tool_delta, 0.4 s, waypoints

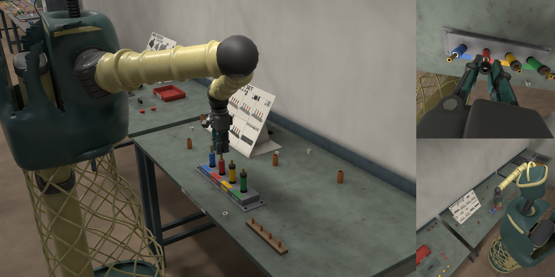R 8 799 1602, 0 100 0, 38 0 -93, 24. Base. Camera 957, -2 43 90, 100 5 0

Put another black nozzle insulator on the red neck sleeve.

R500500503500500500491 B500500500
